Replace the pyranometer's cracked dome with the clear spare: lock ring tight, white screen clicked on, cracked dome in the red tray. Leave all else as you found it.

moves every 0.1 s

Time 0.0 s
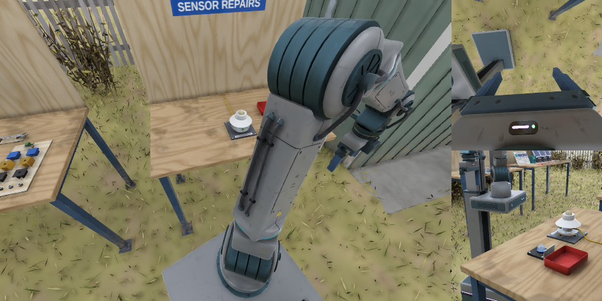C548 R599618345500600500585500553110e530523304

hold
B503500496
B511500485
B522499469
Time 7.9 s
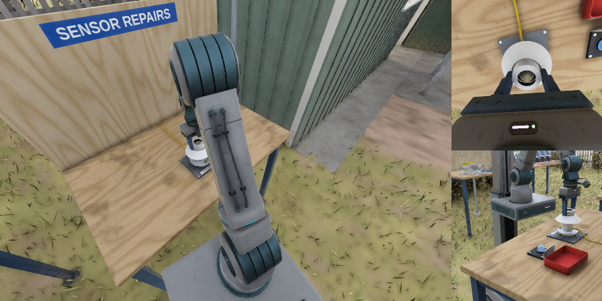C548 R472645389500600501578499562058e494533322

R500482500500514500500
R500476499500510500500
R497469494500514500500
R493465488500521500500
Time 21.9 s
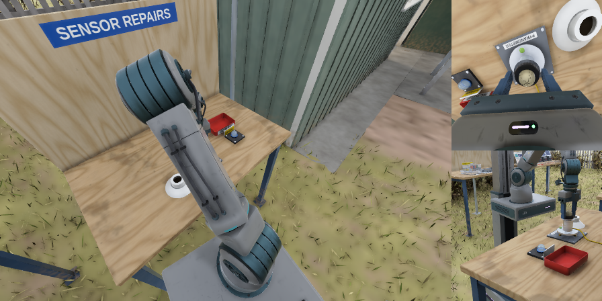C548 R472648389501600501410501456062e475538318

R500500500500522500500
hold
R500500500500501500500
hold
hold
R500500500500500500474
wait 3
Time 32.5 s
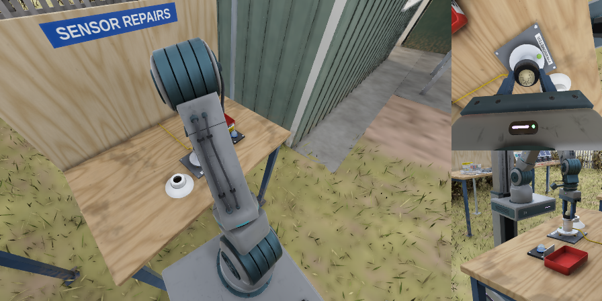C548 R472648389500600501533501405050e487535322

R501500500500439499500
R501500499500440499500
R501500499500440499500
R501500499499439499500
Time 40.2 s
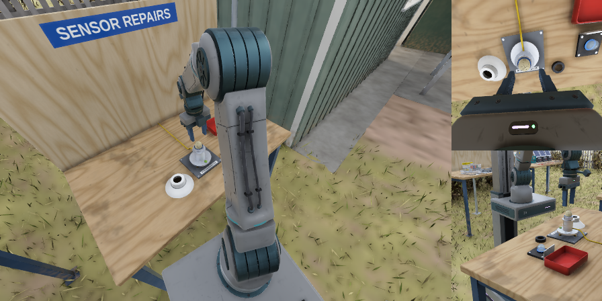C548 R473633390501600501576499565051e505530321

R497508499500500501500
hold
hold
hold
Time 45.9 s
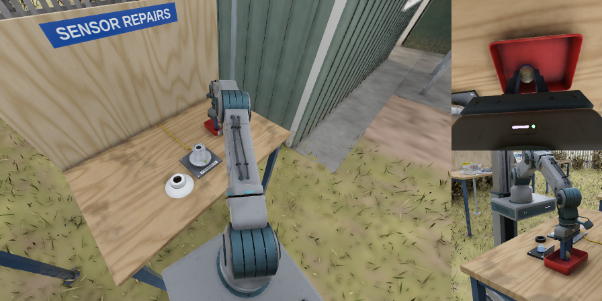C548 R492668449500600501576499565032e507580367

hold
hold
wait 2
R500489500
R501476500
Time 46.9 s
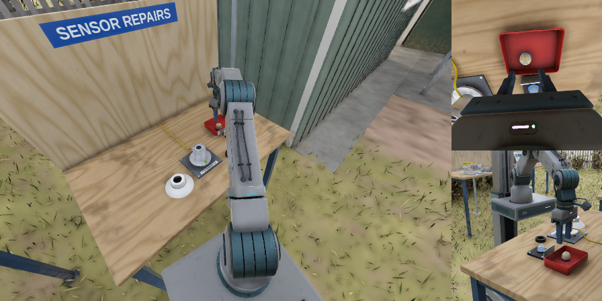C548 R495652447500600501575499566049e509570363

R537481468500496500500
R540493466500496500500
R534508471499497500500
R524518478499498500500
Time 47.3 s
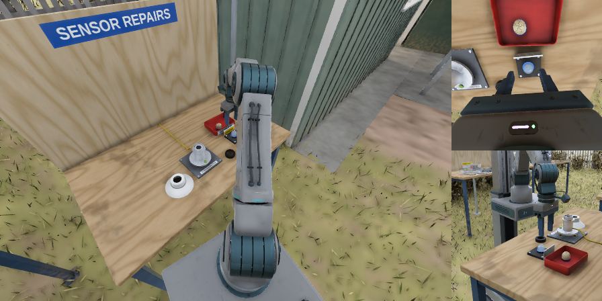C548 R509648435500600501572499570053e519555354

R513521488
R506517495
R501510499
hold
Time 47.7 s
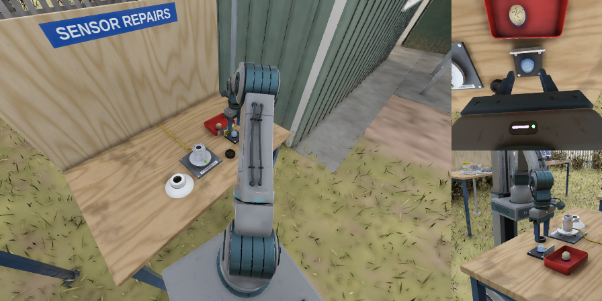C548 R513655431500600500571500571053e521556354

hold
hold
hold
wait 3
R501510501500500500495
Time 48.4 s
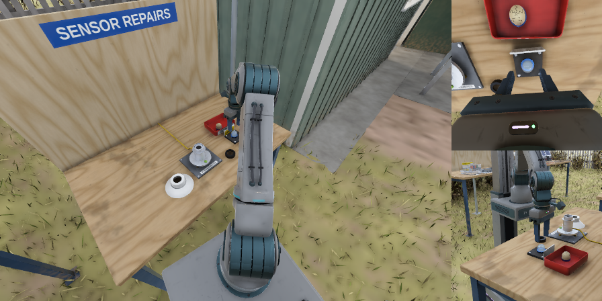C548 R513655431500600500571500570053e521556354

R502520501500500500493
R502526501
R501523501
R500517500
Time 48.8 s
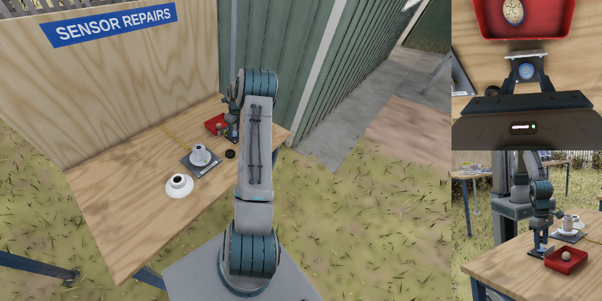C548 R514664432500600500571500571046e521560357

R500513500
R500507500
hold
hold
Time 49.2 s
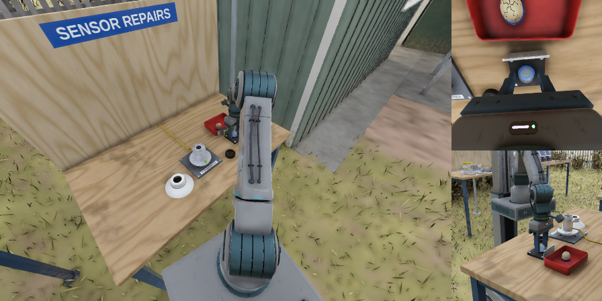C548 R514667432500600500571500571046e521561358

R500500500501500500481
hold
R500500499500500500500
hold
R500500500500500500497
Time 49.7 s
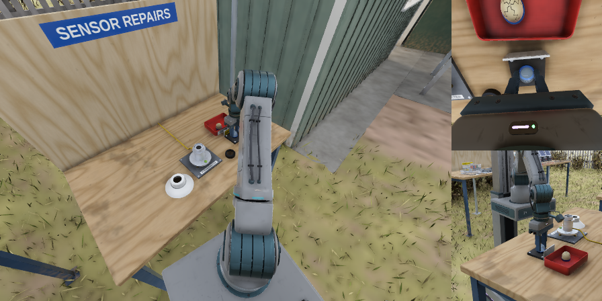C548 R514667432500600501571499571030e521561358

hold
hold
R500490500
R500478500
R499463499
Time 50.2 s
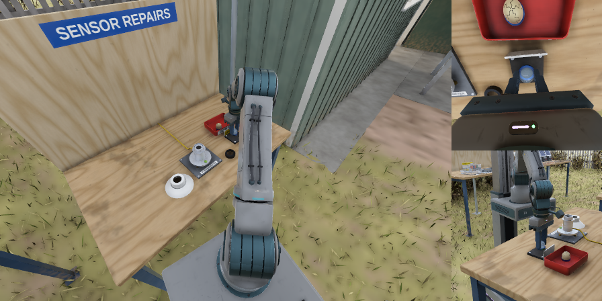C548 R514662432500600501571499570030e521559356

R497455497
R492449492
R485449485
R475456475
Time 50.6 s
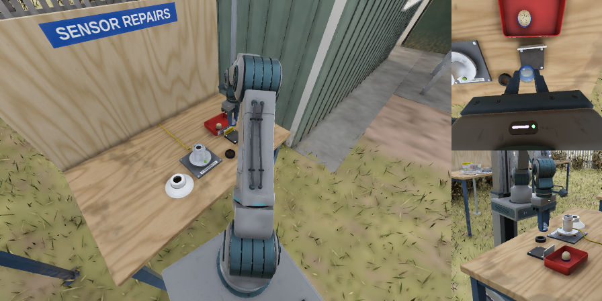C548 R511644429500600501571499570030e519549349

R467466468
R462478462
R460486460
R460491459
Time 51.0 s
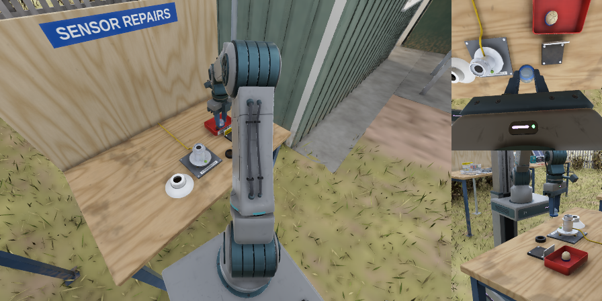C548 R495633413500600501571499570030e514538336

R460491459
R460491459
R460492460
R464497464499500500500
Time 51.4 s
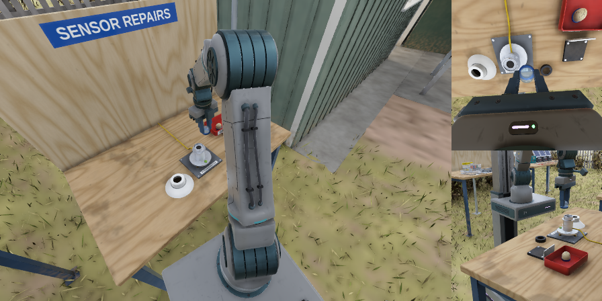C548 R481631398500600502571499570030e508531325

R471503470
R482509481
R491512491
R497509497
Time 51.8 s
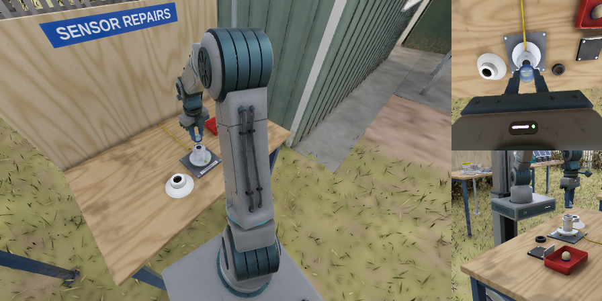C548 R472633389500600501571499570030e506530322

R499504500
hold
hold
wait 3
R500508500
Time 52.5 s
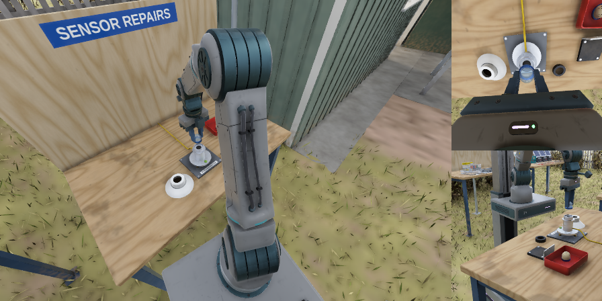C548 R472634389500600501571499570030e505530322

R500515500
R500520500
R500518500
R501515500
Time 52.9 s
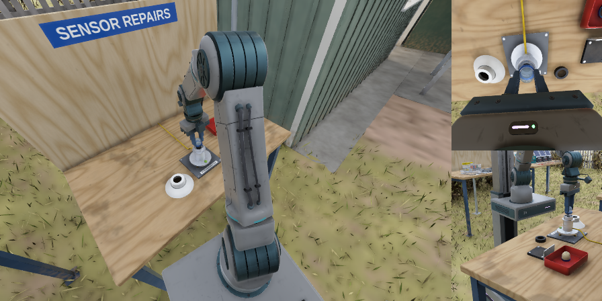C548 R472641389500600501571500570030e504532325

R500512500
R500509500
R500508500
hold
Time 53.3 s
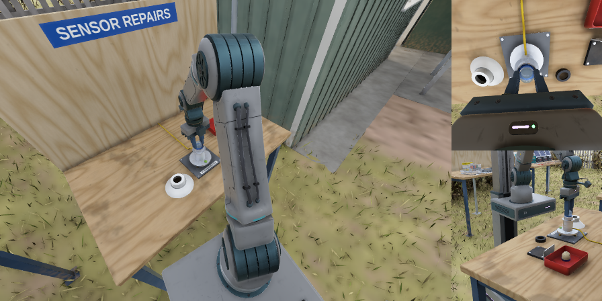C548 R472645389500600501571499570030e504533327

hold
R500501500
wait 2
R500501500500500500515
hold
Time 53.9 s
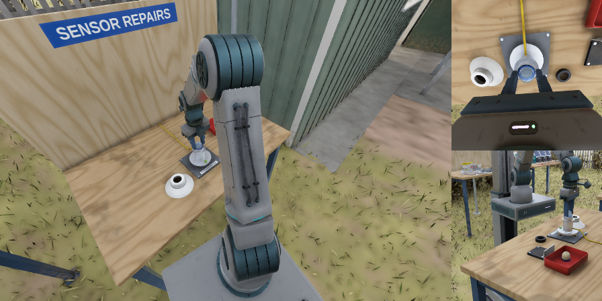C548 R472646390500600501571499570045e504533327

hold
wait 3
R500488500
R501476500500499500500
R508467502500495500500
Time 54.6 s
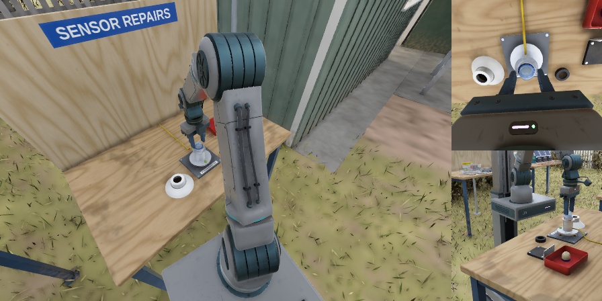C548 R472643389500600501571499570045e504532325

R517469505500488500507
R530481509500477500500
R541495511500466500513
R547504513500460500500
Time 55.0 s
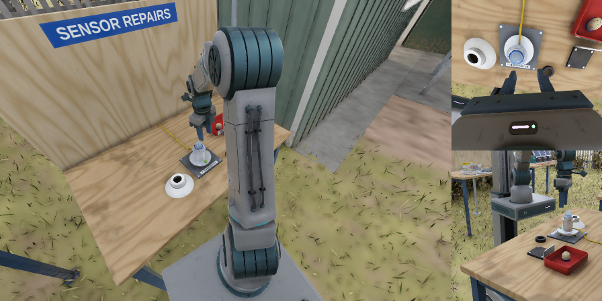C548 R480633392500600501554499584045e511530322

R548508513500458500519
R547514512500457500500e528506512
R544520511500457500506
R536530510500457500500
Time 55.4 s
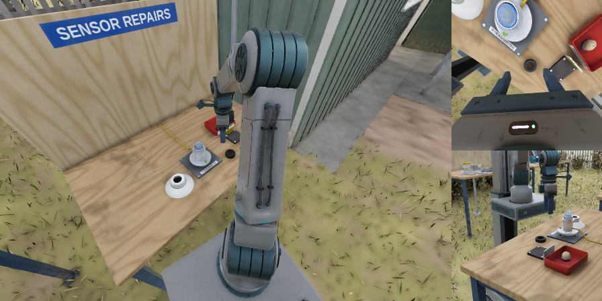C548 R501639398500600500491500600070e521532327

R525539507501459500503
R513543503501467500500
R505541501501478500500
R501532500500489499500
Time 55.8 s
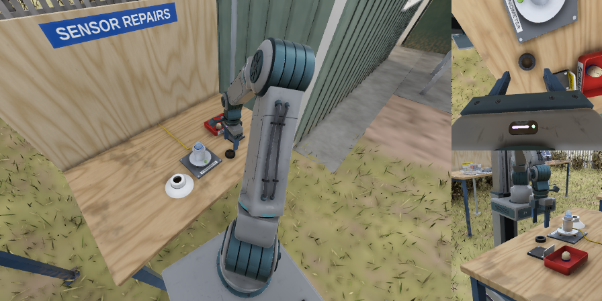C548 R508654399500600501448499585073e528539336

R500523500500496499500
R500511500
hold
R500500500
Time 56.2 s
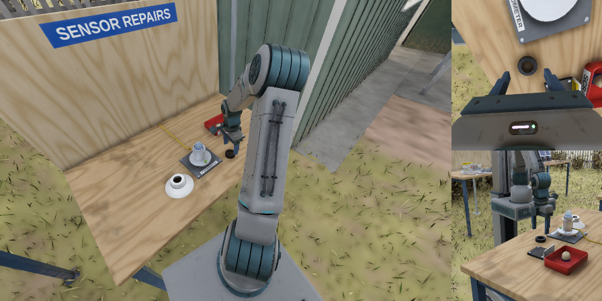C548 R508661399501600501445500583073e528541339

hold
hold
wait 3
R499509501500500501495
R499519501500500501494
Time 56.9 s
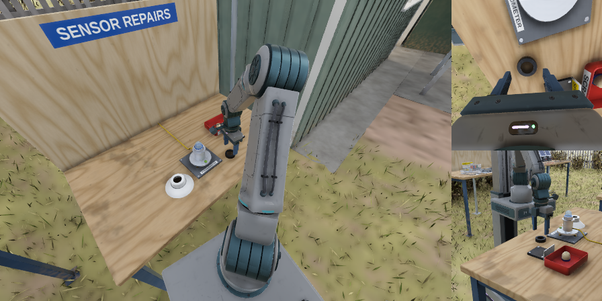C548 R508663400500600501445499583067e528542340

R499524501
R499521500
R499516499
R500512500
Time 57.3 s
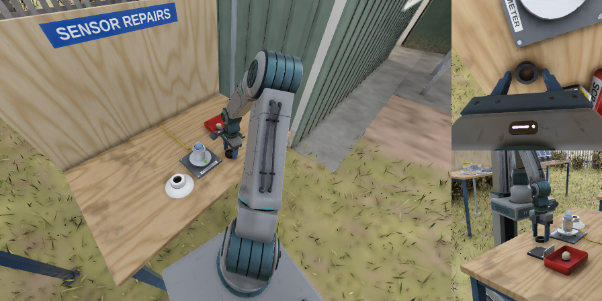C548 R508671400500600501445499583067e528546344

R501507500
R500503500
hold
R500500500500500500470
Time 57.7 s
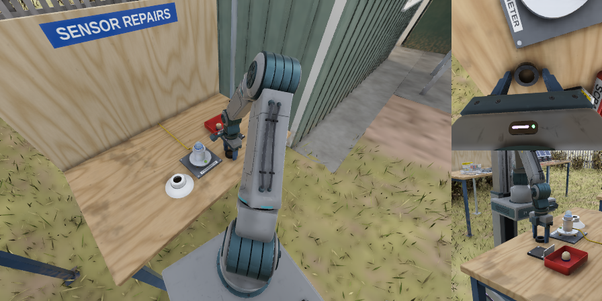C548 R508672400500600501445499583067e527547346

hold
hold
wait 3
R500489500
R500476500500498500500
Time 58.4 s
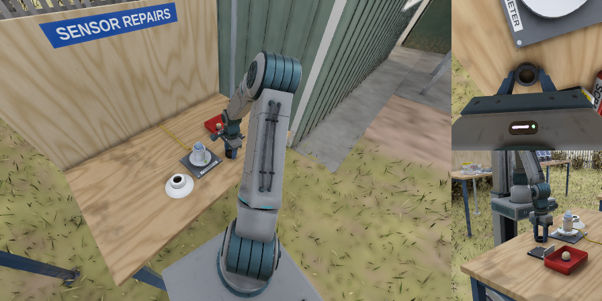C548 R508671400500600500445499583050e528546345

R500461500500491500500
R499453500500481500500
R497448500500471500500
R493447498500463500500
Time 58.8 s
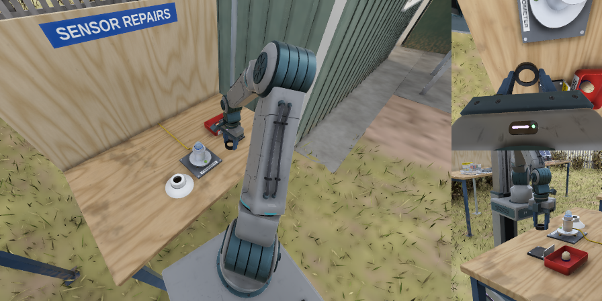C548 R508656400500600501431499573050e530539336

R484450495500460500500
R474455493500459500500
R462465490500459500500
R455475487500459500500
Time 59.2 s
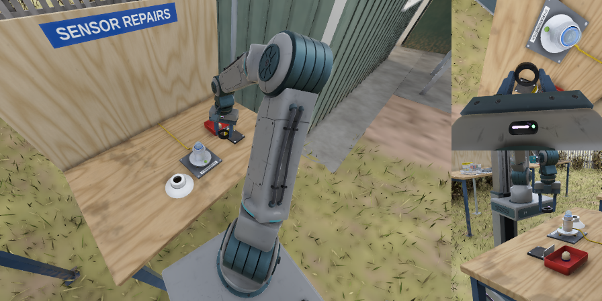C548 R498635397500600501402500519050e530533328

R450484486500459500500
R450489486500462500500
R454497488500471500500
R462504489500482500500
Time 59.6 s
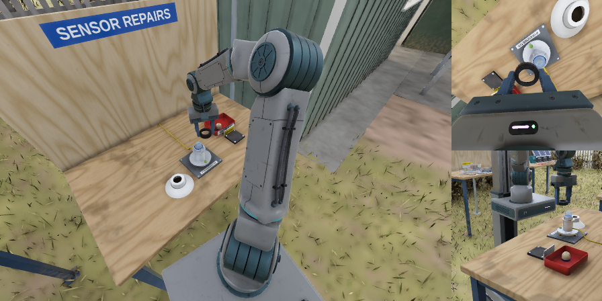C548 R481630392500600501404501472050e526533328

R476511493
R488513497500498501500
R497510499
hold
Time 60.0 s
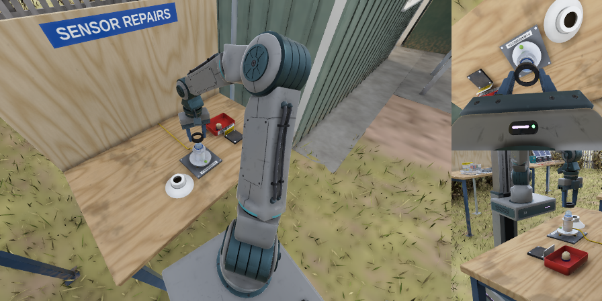C548 R472635390500600501408500462050e524535331

hold
hold
hold
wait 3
R500509500
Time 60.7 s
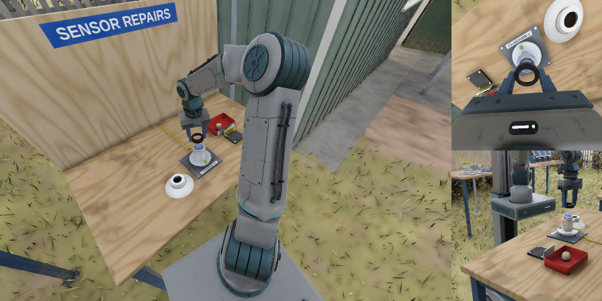C548 R472635389500600501408500462050e524535331

R500518500
R500523499
R499520500
R499517499
